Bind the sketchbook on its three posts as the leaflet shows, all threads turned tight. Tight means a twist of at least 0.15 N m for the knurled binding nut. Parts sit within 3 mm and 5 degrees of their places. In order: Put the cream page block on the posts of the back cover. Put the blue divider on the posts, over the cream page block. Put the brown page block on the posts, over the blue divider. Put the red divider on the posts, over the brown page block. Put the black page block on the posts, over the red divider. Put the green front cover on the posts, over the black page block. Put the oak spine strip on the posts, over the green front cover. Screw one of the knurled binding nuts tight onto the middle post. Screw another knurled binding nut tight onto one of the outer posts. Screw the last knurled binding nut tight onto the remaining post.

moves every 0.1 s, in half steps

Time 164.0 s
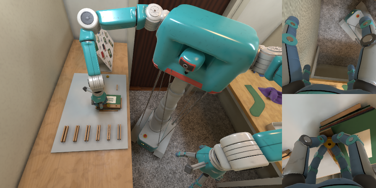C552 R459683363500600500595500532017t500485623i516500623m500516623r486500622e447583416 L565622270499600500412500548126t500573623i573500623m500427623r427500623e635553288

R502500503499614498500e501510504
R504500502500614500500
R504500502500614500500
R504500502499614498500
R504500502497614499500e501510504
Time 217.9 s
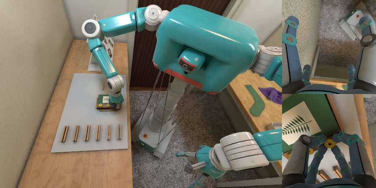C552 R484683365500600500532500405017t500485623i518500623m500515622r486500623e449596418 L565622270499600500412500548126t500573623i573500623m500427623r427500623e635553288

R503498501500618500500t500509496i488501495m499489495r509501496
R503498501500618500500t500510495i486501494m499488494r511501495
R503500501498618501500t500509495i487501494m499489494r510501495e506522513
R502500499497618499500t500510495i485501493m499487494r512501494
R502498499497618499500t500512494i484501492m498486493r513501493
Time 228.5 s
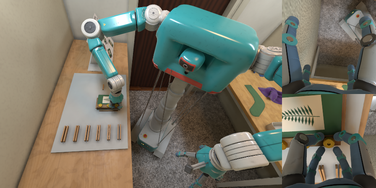C552 R484683365500600500578500438029t500478623i521500623m500521623r479500623e449594417 L565622270499600500412500548126t500573623i573500623m500427623r427500623e635553288

R500496500501386502500
R501496502501386502500
R501498502500388500500
R501498502500388500500
R501498502501386502500
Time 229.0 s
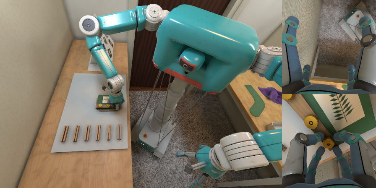C552 R484683365500600500593500538029t500478623i521500623m500521623r479500623e448588412 L565622270499600500412500548126t500573623i573500623m500427623r427500623e635553288

R501496502501386502500
R501496502501386502500
R501498502500386500500e503476476
R501498502500386500500
R501496502501386502500
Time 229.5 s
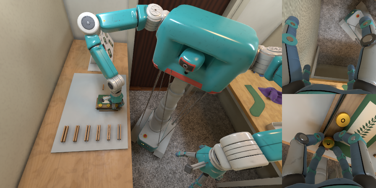C552 R484683365500600500523500597029t500478623i521500623m500521623r479500623e449582407 L565622270499600500412500548126t500573623i573500623m500427623r427500623e635553288

R501496502501388502500
R501498502500396500500
R501502502500434500500
R501506502500474500500
R501506502
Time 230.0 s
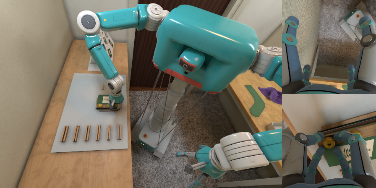C552 R484684365500600500444500583029t500478623i521500623m500521623r479500623e450579403 L565622270499600500412500548126t500573623i573500623m500427623r427500623e635553288

hold
hold
R499498503t500505500i496500500m500496500r503500501
R498496501t500506499i495500500r504500500
R500496500500502500500t500506500i495500500m500496500r504500500
R500496500500504500500t500506500i495500500m500495500r505500500
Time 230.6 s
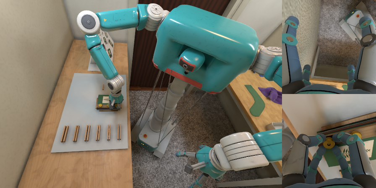C552 R484684365500600500444501583022t500483623i518500623m500518623r482500623e450579403 L565622270499600500412500548126t500573623i573500623m500427623r427500623e635553288

Rt500500499i497500500m500495500r505500500
R501496502500512500500t500502499i498500499m500499500r501500500
R501498502500550500500t500507497i492500496m500493496r507500496
R501498502500588500500t500512495i486500493m500487493r513500493
R499498503500610500500t500513493i482500490m500483490r517500490
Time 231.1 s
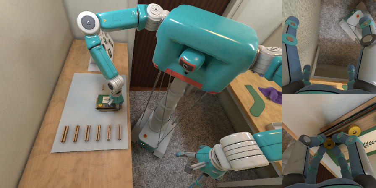C552 R484684365500600500467500594019t500484624i517500623m500517623r484500623e449581405 L565622270499600500412500548126t500573623i573500623m500427623r427500623e635553288

R499498503500616500500r516500492
R499496503500618500500t500512494m500484492
R501496502498618501500i484500492r515500492
R501496502498618501500
R501496502499618498500e500518514
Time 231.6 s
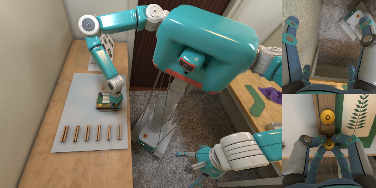C552 R484684365500600500575500566018t500485623i515500623m500516623r484500623e448587411 L565622270499600500412500548126t500573623i573500623m500427623r427500623e635553288

R501496502499618498500
R501496502500618500500
R501496502500618500500
R501498502500618500500
R500496500497618499500
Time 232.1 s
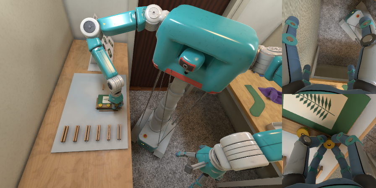C552 R484684365500600501593500463017t500485623i515500623m500516623r485500623e449593416 L565622270499600500412500548126t500573623i573500623m500427623r427500623e635553288

R500496500497618499500e503518515
R501498502500620500500
R501498502500620500500
R501496502500618500500
R501496502500618500500
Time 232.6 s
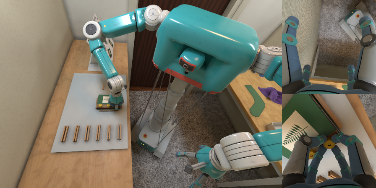C552 R484684364500600500509500400017t500485623i515500623m500516623r485500623e450599420 L565622270499600500412500548126t500573623i573500623m500427623r427500623e635553288

R500498500498618501500
R498498501498618501500e506520516
R499498503497618499500
R499498503499618498500
R498498501500618500500
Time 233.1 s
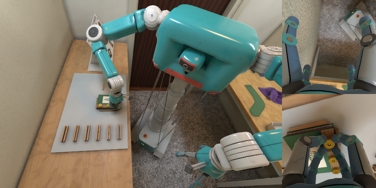C552 R484684364501600500415501447017t500485623i516500623m500516623r485500623e452606425 L565622270499600500412500548126t500573623i573500623m500427623r427500623e635553288

R498498501500618500500e511526512
R499498503498618501500
R499498503498618501500t500509496i487500494m500488494r511500494
R498498501500618500500t500503498i496500498m500496498r504500498
R498498501500610500500t500499500i501500500m500501500r499500500e515526512
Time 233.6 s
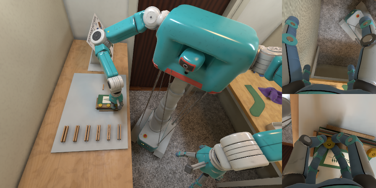C552 R484684364501600500414501551018t500484623i516500623m500516623r484500623e456614429 L565622270499600500412500548126t500573623i573500623m500427623r427500623e635553288

R499498503501570502500t500498500i502500500m500502500r498500500
R499498503501526502500t500497500i503500500m500503500r497500500
Rt500497500i504500500m500504500r497500500
Rm500503500
R501498502500496500500t500498500i502500500r499500500
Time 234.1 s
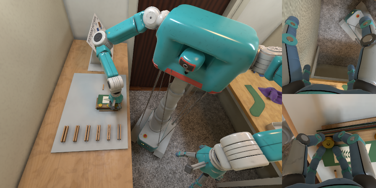C552 R483684364500600500434500575026t500481623i519500623m500519623r481500623e457616430 L565622270499600500412500548126t500573623i573500623m500427623r427500623e635553288

R503496501500476500500
R502496499500450500500i501500500
R502496499500420500500
R502496499500398500500r499500500
R503496501500390500500e485468484
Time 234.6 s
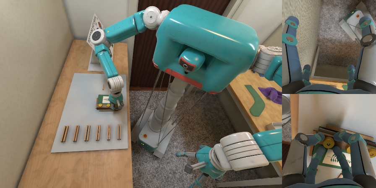C552 R484683364500600500404500529028t500479623i521500623m500520623r480500623e455612428 L565622270499600500412500548126t500573623i573500623m500427623r427500623e635553288

R501496502500388500500
R500496500500386500500m500501500r499500500
R500498500500386500500
R501498502502386499500
R501496502502386499500
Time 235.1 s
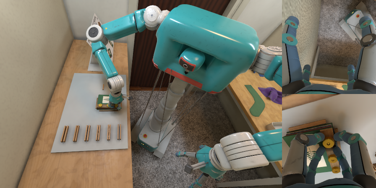C552 R484683364500600500428500431029t500479623i521500623m500521623r479500623e451605424 L565622270499600500412500548126t500573623i573500623m500427623r427500623e635553288

R501496502500386500500e491472482
R501498502500386500500
R501498502500386500500
R503496501500386500500
R503496501501386502500
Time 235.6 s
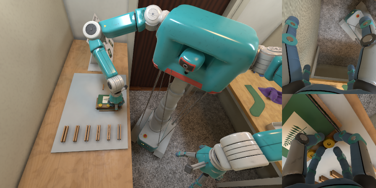C552 R484683364500600500525500403029t500479623i521500623m500521623r479500623e449598419 L565622270499600500412500548126t500573623i573500623m500427623r427500623e635553288

R501498502501386502500
R501498502500386500500e497474481
R500496500500386500500
R500496500500386500500
R501498502500388500500
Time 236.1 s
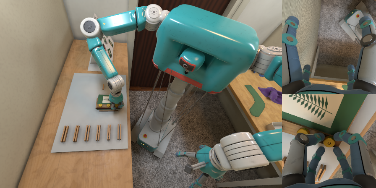C552 R484683364500600500597500475029t500479623i521500623m500521623r479500623e449592415 L565622270499600500412500548126t500573623i573500623m500427623r427500623e635553288

R501498502501388502500
R501498502501386502500
R501496502500386500500
R501496502500386500500
R501496502501386502500
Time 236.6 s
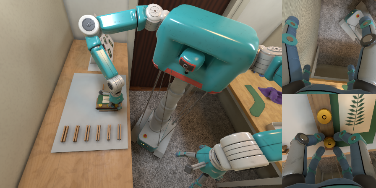C552 R484683364500600500569500572029t500479623i521500623m500521623r479500623e448587410 L565622270499600500412500548126t500573623i573500623m500427623r427500623e635553288

R503498501501386502500e504476473
R501498502500386500500
R501496502500386500500
R501496502500386500500
R501498502500394500500
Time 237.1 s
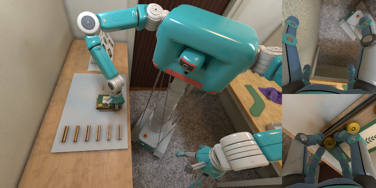C552 R484683364500600500471500596029t500479623i521500623m500521623r479500623e449580404 L565622270499600500412500548126t500573623i573500623m500427623r427500623e635553288

R500502500501434502500
R501504502501476502500
R501504502500496500500
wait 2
Rr499500501
R499500503
R498498504
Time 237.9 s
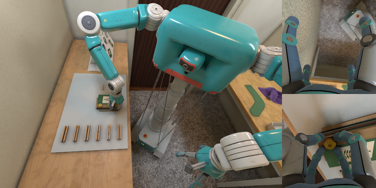C552 R484684364500600500444500583029t500479623i521500623m500521623r479500623e450579402 L565622270499600500412500548126t500573623i573500623m500427623r427500623e635553288

R496496505t500505500i496500500m500496500r503500501
Ri495500500m500495500r504500500
Rt500505500i495500500r505500500
Rt500504500i495500500m500495500r506500500
Rt500500499i495500500m500495500r501500500
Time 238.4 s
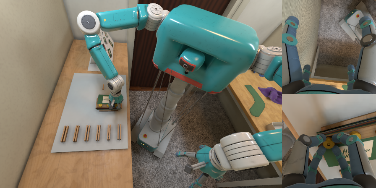C552 R484684365500600500444500583021t500483624i517500623m500517623r482500624e450579403 L565622270499600500412500548126t500573623i573500623m500427623r427500623e635553288

Rt500502499i499500499m500499499r501500499
Rt500510495i488500494m500488494r513500494
Rt500518490i478500486m500478486r524500486
Rt500523486i471500480m500471480r530500479
Ri472500481m500472481r529500480
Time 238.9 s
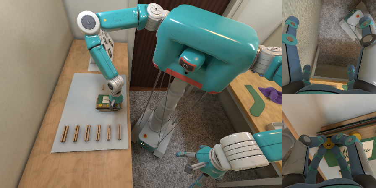C552 R484684365500600500444500583016t500485623i514500622m500515622r484500622e450579403 L565622270499600500412500548126t500573623i573500623m500427623r427500623e635553288

R501496502500502500500
R501496502500504500500t500521487r528500481
R501496502500512500500
R501496502500548500500
R501496502498588501500
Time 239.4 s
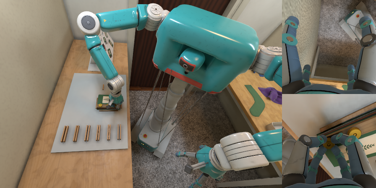C552 R484684365500600500467500594016t500485623i514500622m500515622r485500622e450580404 L565622270499600500412500548126t500573623i573500623m500427623r427500623e635553288

R501496502497610499500
R499496503499616498500
R499496503500618500500
R501496502500618500500e498518516
R500498500500618500500
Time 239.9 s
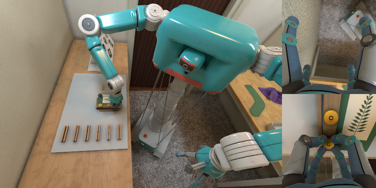C552 R484684365500600500568500574016t500486623i514500622m500515622r484500622e449586410 L565622270499600500412500548126t500573623i573500623m500427623r427500623e635553288

R500498500499618498500
R499496503498618501500
R499496503498620501500
R498498501500620500500
R498498501499618498500e502518513
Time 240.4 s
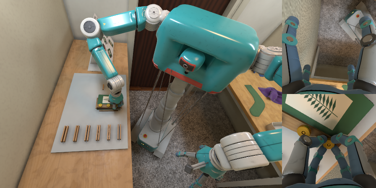C552 R484684365500600500599500483016t500486623i514500622m500515622r485500622e449592415 L565622270499600500412500548126t500573623i573500623m500427623r427500623e635553288

R498496501500618500500
R498498501500618500500
R498498501498618501500
R497498502498620501500
R497498502499620498500
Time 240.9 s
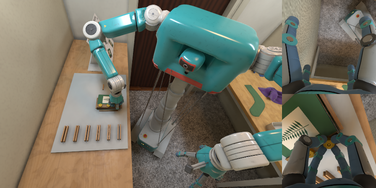C552 R484684365500600500519500402016t500486623i514500622m500515622r485500622e450598419 L566622270499600500412499548126t500573623i573500623m500427623r427500623e635553288

R496498501500618500500e504518514
R496498501500618500500
R497498502498620501500
R497498502498620501500
R497498502500620500500e507524514
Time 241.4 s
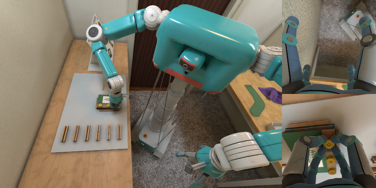C552 R484684364501600500421500438016t500486623i514500622m500515622r485500622e451605424 L566622270499600500412500548126t500573623i573500623m500427623r427500623e635553288

R497498502500620500500
R497498502500618500500
R497498502500618500500
R497498502501620502500t500516491i478500486m500479487r522500487
R497498502499620503500t500506498i492500497m500492497r508500497e514526514
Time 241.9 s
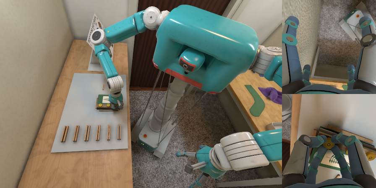C552 R484684364501600500405501532016t500485623i514500622m500515622r485500622e455613428 L565622270499600500412500548126t500573623i573500623m500427623r427500623e635553288

R497498502499612503500t500499500i501500500m500501500r499500500
R497498502500570500500t500498500i502500500m500502500r498500500
R498500501500526500500t500498499i503500500m500504500r498500499
Rt500498499i503500500m500504500r498500499
Ri503500500m500503500r498500499
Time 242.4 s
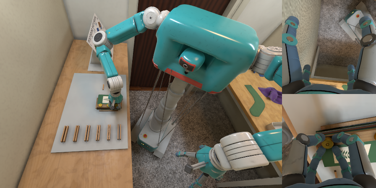C552 R483684364500600500435500576025t500480623i517500623m500519623r481500623e457616430 L565622270499600500412500548126t500573623i573500623m500427623r427500623e635553288

R501498502500496500500
R503496501500476500500
R503494501500450500500i502500500
R503494501500420500500i502500500
R504496502500398500500t500499500m500501500
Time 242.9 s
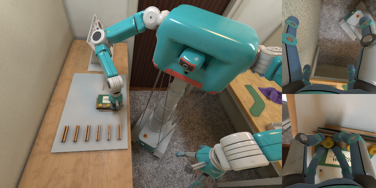C552 R483684364500600500408500539026t500480623i520500623m500519622r480500622e455614429 L565622270499600500412500548126t500573623i573500623m500427623r427500623e635553288

R504496502500388500500r499500501e483468482
R503496501500386500500m500501501
R501496502500386500500m500501501
R501498502500386500500
R501498502500386500500
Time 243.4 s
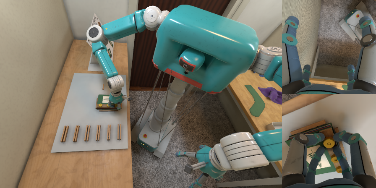C552 R484683364500600500421500439028t500479623i521500623m500521623r479500623e452606425 L565622270499600500412500548126t500573623i573500623m500427623r427500623e635553288

R501498502500386500500e492472481
R501496502501386502500
R500496500501386502500
R501498502502386499500
R501498502502386499500
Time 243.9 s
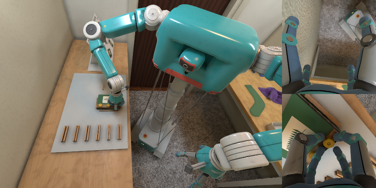C552 R484684365500600500515500401028t500479623i521500623m500521623r479500623e450599420 L565622270499600500412500548126t500573623i573500623m500427623r427500623e635553288

R501498502500386500500
R501496502500386500500e495474482
R501496502501386502500
R501496502501386502500
R501498502500386500500
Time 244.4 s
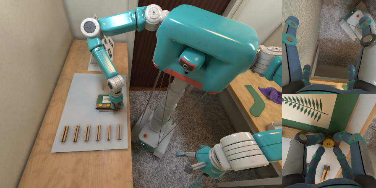C552 R484683365500600500589500455028t500479623i521500623m500521623r479500623e449593416 L565622270499600500412500548126t500573623i573500623m500427623r427500623e635553288

R499498503500386500500
R501498502500386500500
R500496500500386500500
R500496500500386500500e500474478
R501498502501386502500
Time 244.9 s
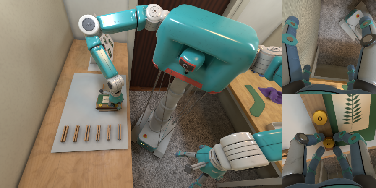C552 R484683365500600500576500565028t500479623i521500623m500521623r479500623e448587411 L565622270499600500412500548126t500573623i573500623m500427623r427500623e635553288

R503498501501386502500
R503498501500394500500
R501500502500432500500
R499504503
hold
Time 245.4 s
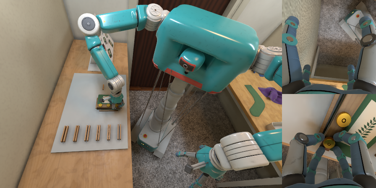C552 R484684365500600500524500597028t500479623i521500623m500521623r479500623e449584408 L565622270499600500412500548126t500573623i573500623m500427623r427500623e635553288

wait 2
R498498501
R497496502t500503501i497500501m500495500r503500501
Rt500504501i496500501m500494500r504500501
Rt500505500i496500500r505500500
R501500502t500506500i494500500m500494500r506500500
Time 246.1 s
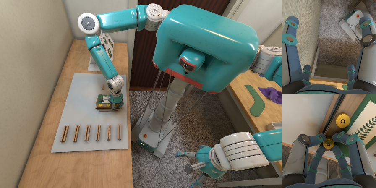C552 R483684365500600500525500597022t500482624i518500624m500517624r481500624e449584408 L565622270499600500412500548126t500573623i573500623m500427623r427500623e635553288

Rt500503499i494500499m500499499r506500499
Rt500501499i497500500m500499499r501500499
Rt500509495i488500494m500486493r512500494
Rt500517490i478500486m500475485r523500486
Rt500522486i471500479m500468478r531500479
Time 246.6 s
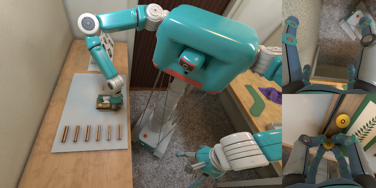C552 R483684365500600500525500597017t500485623i514500622m500515623r484500623e449584408 L565622270499600500412500548126t500573623i573500623m500427623r427500623e635553288

Rt500521487i473500480m500470479r530500480
R501498502500502500500i473500482
R501498502500504500500i474500482m500471480r529500481
R501498502500508500500
R501498502500530500500
R501498502498552501500
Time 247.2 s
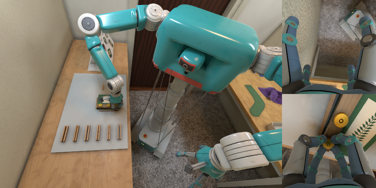C552 R483684365500600501535499594016t500485623i514500622m500514623r483500623e449585408 L565622270499600500412500548126t500573623i573500623m500427623r427500623e635553288

R500498500498564501500
R500498500500568500500
R500498500500570500500
R500498500500566500500
R498498501498542501500
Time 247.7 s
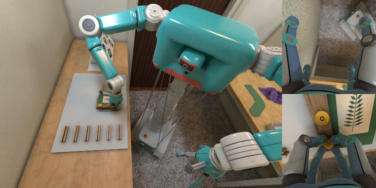C552 R484684365500600501582499558016t500485623i513500622m500514623r484500623e448588411 L565622270499600500412500548126t500573623i573500623m500427623r427500623e635553288

R498498501498518501500
hold
R500498500500502500500
R500498500500506500500
R500498500500532500500m499471480r530500480
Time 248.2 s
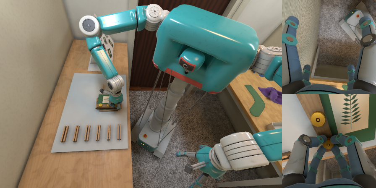C552 R484684365500600500586500551016t500485623i513500622m500514623r483500623e448589412 L565622270499600500412500548126t500573623i573500623m500427623r427500623e635553288

R500500500500562500500m499471481e501508504
R499500498500576500500i475500483m499472481
R496500498500572500500i476500484m498474482
R497500499500546500500m498472481
R498500501498520501500i475499483m498472481
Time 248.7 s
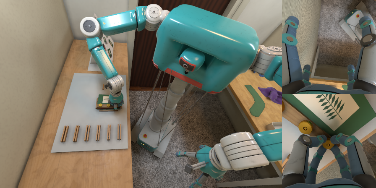C552 R484684365501600500600499501016t500485623i513500622m500514623r483500623e449591414 L565622270499600500412500548126t500573623i573500623m500427623r427500623e635553288

R497500499i475499483m498472481r530499480
Ri475499483m498472480
R497500499500508500500m498472481r530499479
R497500499500532500500m498472481r530499479
R497500499500560500500m498472481r531499479
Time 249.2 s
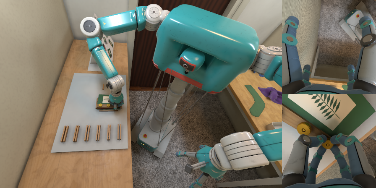C552 R484684365501600500600499494016t500485623i513500622m500514623r483500623e449592415 L566622270499600500412500548126t500573623i573500623m500427623r427500623e635553288

R494500499500576500500i476499484m497473482r530499479
R496500501500574500500t499522487i476499484m497472481r531499479
R498500501500546500500t499521487i475499483m497472480r530499479
R498500501501518502500t499521487i475499483m497471480r530499479
Rt499521487i475499483m497472480r530499479
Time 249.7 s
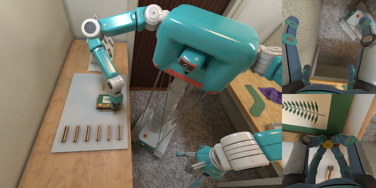C552 R484684365501600500584500446016t500485623i513500622m500514623r483500623e449595417 L566622270499600500412499548126t500573623i573500623m500427623r427500623e635553288

R496500501i475499484m497472481r530499480
R496500501498504501500t499521487i475499484m497472481r530499479
R496500501498518501500t499521487i475499484m497472481r530499479
R496500501500530500500t499521487i475499484m497472481r530499479
R496500501500524500500t499521487i476499484m497473481r530499479
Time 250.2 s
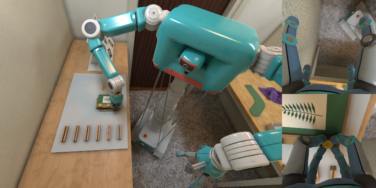C552 R484684365500600500578500437016t500485623i513500622m500514623r483500623e449595417 L566622270499600500412499548126t500573623i573500623m500427623r427500623e635553288

Rt499521487i476498484m497473481r531499479
Rt499521487i476498484m497472481r531499479
Rt499521487i476498484m497472481r531499479
Rt499517491i481499489m498478487r524499485
Rt500506497i493500497m499492496r509500496
Rt500499500i501500500m500501500r499500500
R497500502t500498500i502500500m500502500r498500500
Rt500497500i502500500m500503500r497500500
